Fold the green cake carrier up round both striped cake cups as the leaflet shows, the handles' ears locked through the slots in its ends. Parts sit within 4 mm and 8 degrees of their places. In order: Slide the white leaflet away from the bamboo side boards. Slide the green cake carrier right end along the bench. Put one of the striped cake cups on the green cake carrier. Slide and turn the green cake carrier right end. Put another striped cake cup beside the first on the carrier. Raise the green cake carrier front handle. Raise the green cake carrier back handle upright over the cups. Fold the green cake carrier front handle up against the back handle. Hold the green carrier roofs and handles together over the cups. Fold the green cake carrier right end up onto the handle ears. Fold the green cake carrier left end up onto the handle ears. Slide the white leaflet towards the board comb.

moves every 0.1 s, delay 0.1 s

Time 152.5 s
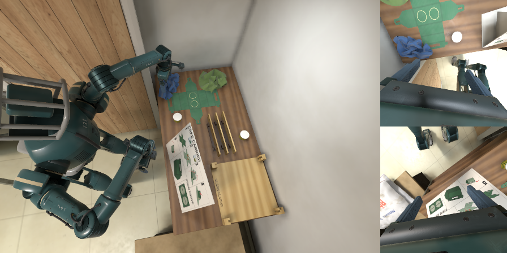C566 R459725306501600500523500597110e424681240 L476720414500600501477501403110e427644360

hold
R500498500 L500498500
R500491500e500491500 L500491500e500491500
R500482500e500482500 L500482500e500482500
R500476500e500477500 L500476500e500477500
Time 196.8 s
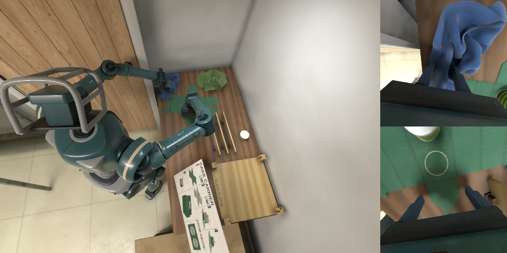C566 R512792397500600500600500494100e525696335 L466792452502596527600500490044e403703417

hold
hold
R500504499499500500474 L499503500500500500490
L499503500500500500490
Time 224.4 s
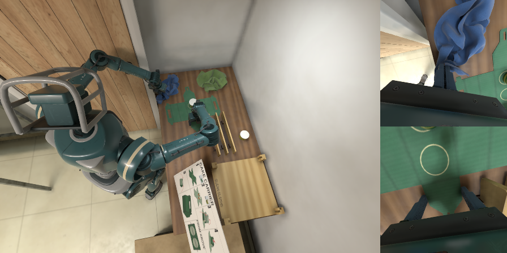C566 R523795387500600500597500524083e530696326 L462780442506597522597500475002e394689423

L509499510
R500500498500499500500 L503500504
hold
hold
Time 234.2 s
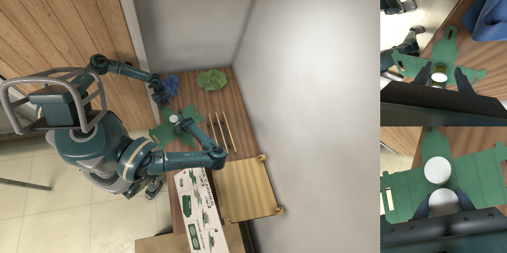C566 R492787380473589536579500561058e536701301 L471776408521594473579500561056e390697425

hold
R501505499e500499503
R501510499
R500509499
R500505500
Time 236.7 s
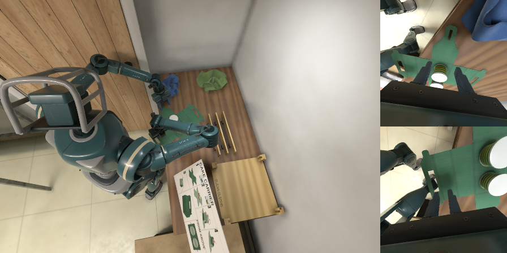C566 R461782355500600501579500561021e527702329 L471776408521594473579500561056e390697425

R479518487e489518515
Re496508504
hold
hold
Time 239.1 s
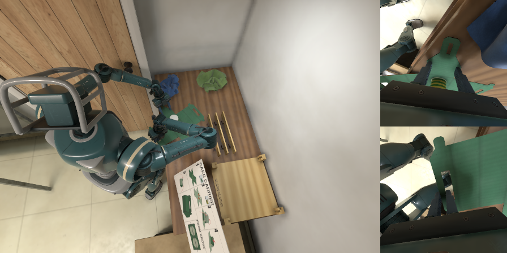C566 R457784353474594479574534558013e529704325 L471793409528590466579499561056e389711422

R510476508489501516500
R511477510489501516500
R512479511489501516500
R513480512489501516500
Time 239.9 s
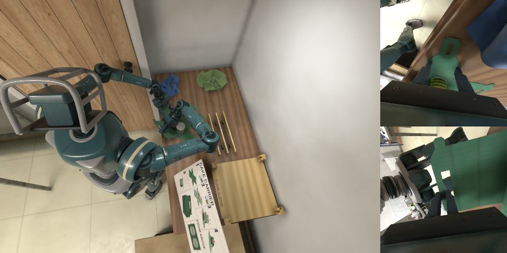C566 R467767360439563453550577539022e530706322 L471793409528590466579499561056e389711422

hold
R501500500500500499540
R504499501503500495540
R507498501507500490540e505484495
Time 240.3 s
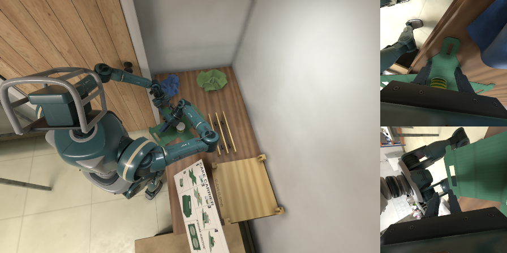C566 R467767361440566454552576540031e530705322 L471793409528590466579499561056e389711422

R504502498510500486540
R500507494511500484540
R497510492511500484540
R497510492511500484538
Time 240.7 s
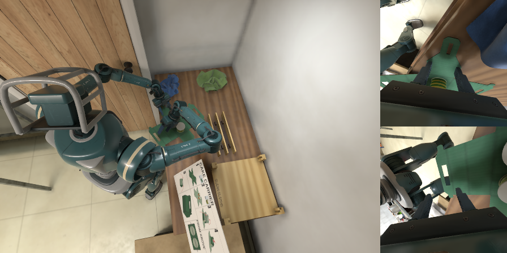C566 R468770358456583466566555551067e532699319 L471793409528590466579499561056e389711422

R497509493512500484500
R498509492512500484500
R498509492511500484500
R498509492511500484500
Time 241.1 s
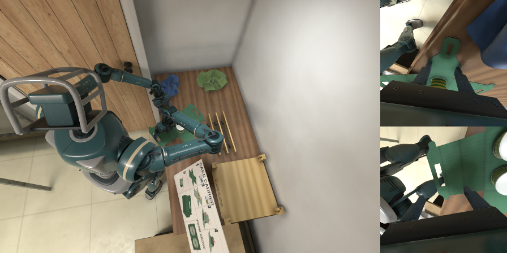C566 R467774355477596482576529558096e533696318 L471793409528590466579499561056e389711422

R498509493511500484500
R498509494511500484500
R499510495511500484500
R499511497512500484500
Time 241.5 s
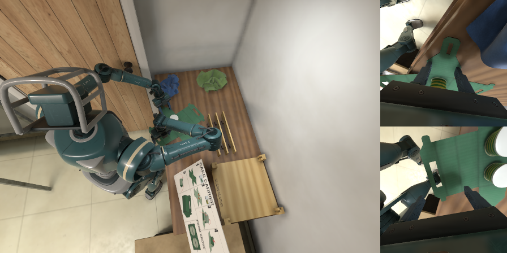C566 R466777352500600499579501561096e531697323 L471793409528590466579499561056e389711422

R500512499512500484500
R500511500511500485500e485516526
R500507500507500490500
R500502501
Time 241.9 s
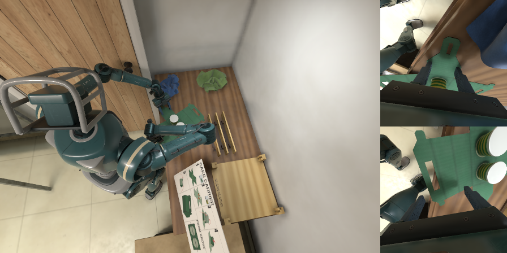C566 R466782352519597515577476559096e525703332 L471793409528590466579499561056e389711422

hold
hold
R507513504500499500500
R514522509500498501492
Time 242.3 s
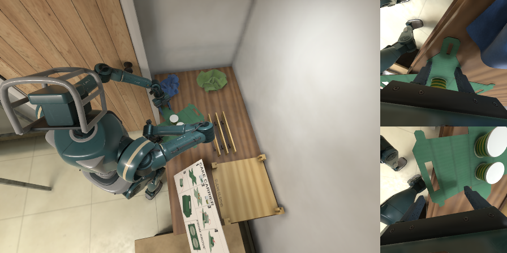C566 R467783353519597515577476559096e526704332 L471793409528590466579499561056e389711422

R514509510502498504500
R510486509505498507481
R507475509506498509500
R506476508505498511480
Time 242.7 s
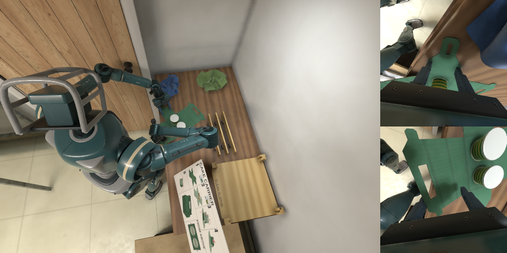C566 R471781356510597520577480561074e531699322 L471793409528590466579499561056e389711422

R507478509504499512500e512479464
R509479510504499512480e509480464
R510480511504499513500e507482463
R512482512504499513480
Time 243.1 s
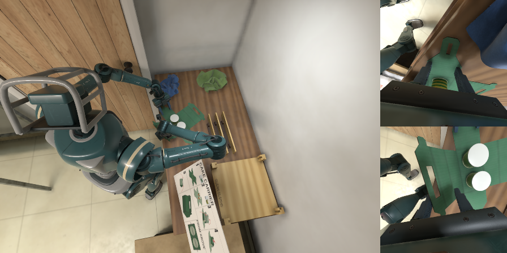C566 R474772360492597525578491562047e536691307 L471793409528590466579499561056e389710422

R513484513504500513500
R513486513504500511479
R508491508503500507500
R501496502502500503476
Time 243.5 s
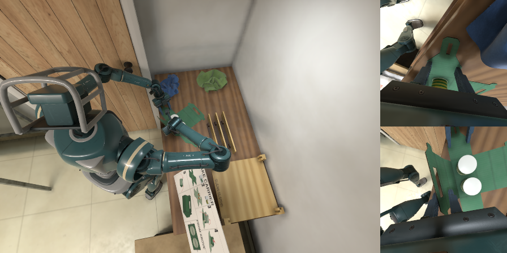C566 R479767365477593529578500562017e537688296 L471793409528590466579499561056e389710422

R498499498
R498499498
R499498499
R503498502
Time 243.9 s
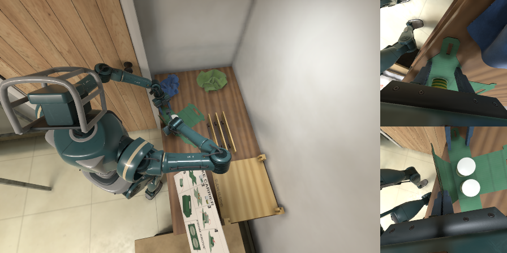C566 R478766365477592530578500562002e537688295 L471793409527590466579499561056e389710422

R512500508
R521502514
R529505520
R533510523e500497509
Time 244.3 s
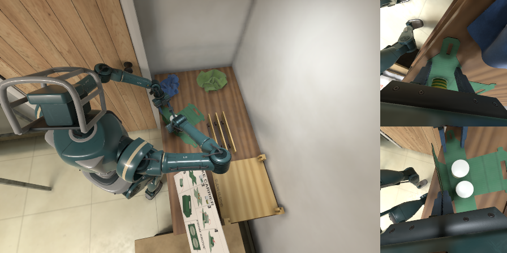C566 R485766370476592529578501562002e537687296 L471793409528590466579499561056e389711422

R533514522500501499500e500501511
R530517520e500503512
R523518515e500506511
R515515508
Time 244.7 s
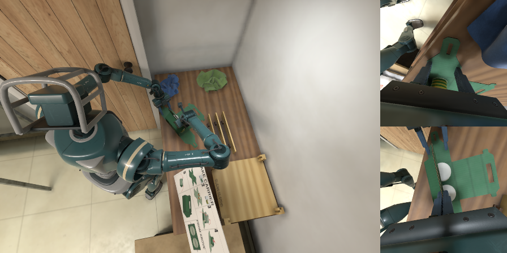C566 R496771379476592530578500562002e536688301 L471793408527590466579499561056e389711422

R495499494
R476484480
R465483472
R464491472499501500540
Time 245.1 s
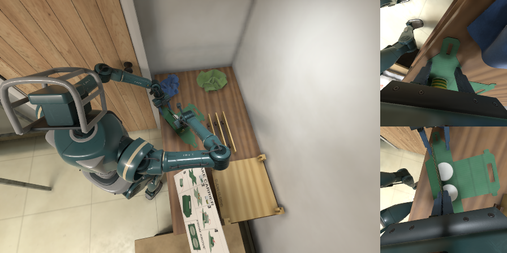C566 R489767373477592530578499562002e537687297 L471793409527590466579499561056e389711422

R469499476499500500540
R477499482499500500538e500498499
R493483490497500499500
R508468498495500497497
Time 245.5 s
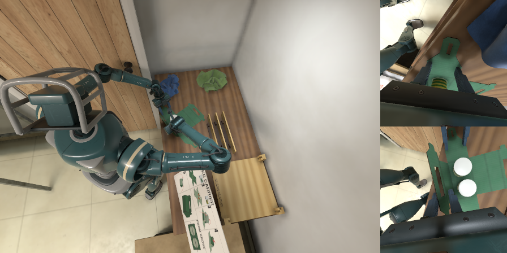C566 R480764365478593529579500562034e537686295 L471793409527590466579499561056e389711422

R524479513494500496500
R535502528493500496500
R540516536493500496500
R541518537494500495500e497499537
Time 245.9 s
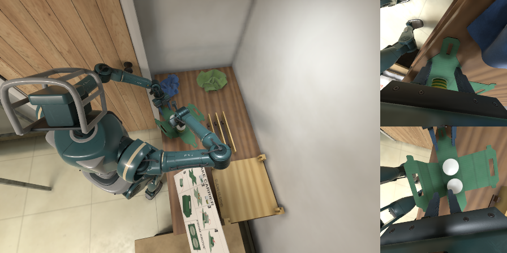C566 R492761375484597520579501562022e536683302 L471793409527590466579499561056e389711422

R541517536494500495500
R541517536494500495500
R540518535494500495500
R540520535494500495500
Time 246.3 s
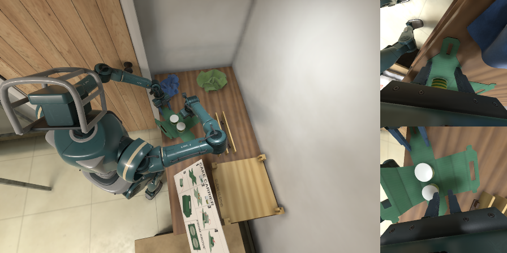C566 R509769390491599511579501562022e533685318 L471793409527590466579499561056e389711422

R538526533494500495500
R535532530495500495500
R534536528495500495500
R532535526495500495500
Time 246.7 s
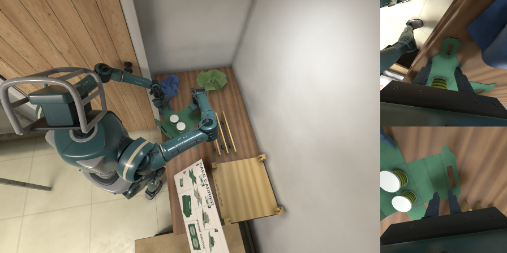C566 R523781404497600503579501562022e525695335 L471793409527590466579499561056e389711422

R520523516
R507508506
hold
R501500500
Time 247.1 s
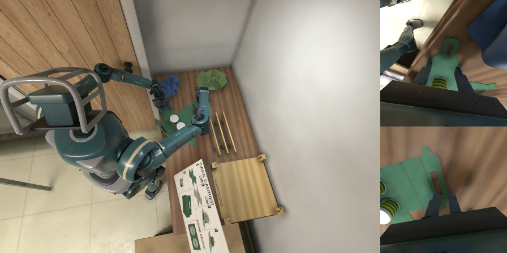C566 R528786409499600500579500562022e520700341 L471793409527590466579499561056e389711422

hold
hold
R501512501500499500500
R501523502500498500500
R500524501
